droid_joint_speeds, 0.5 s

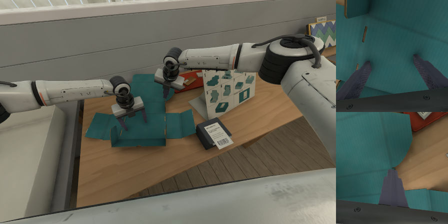R joints 93 16 -108 71 -93 61 -97, 612 -62 890, 28 10 -95, -40 -89 -21, 0. L joints 86 25 -108 85 -92 70 -100, 491 118 815, 0 0 -100, 33 -94 0, 98. Torso joints 378. Base. Head -8 52. Camera 141 -11 1340, 61 -9 -79, -14 -99 0

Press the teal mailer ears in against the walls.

[0.12, 0.16, -0.09, 0.64, -0.27, 0.00, 0.54, 1.00, 0.00, -0.01, 0.00, -0.01, 0.01, 0.00, -0.01, 0.23, -0.001, 0.000, 0.000, 0.000, 0.00, 0.00]
